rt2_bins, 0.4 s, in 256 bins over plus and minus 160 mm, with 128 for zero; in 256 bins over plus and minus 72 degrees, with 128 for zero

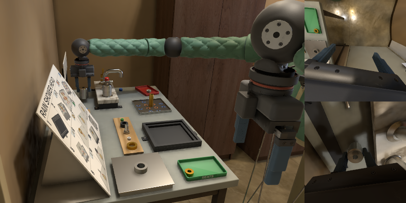R 1005 -374 66, 0 0 -100, -98 -17 0, 44. L 560 469 252, 0 0 -100, 0 100 0, 110. Base. Camera 784 811 493, -10 -92 -38, -99 9 5

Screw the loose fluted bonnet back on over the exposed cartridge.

0 117 111 183 128 128 164 177 128 128 128 128 128 128 0 128 128 128
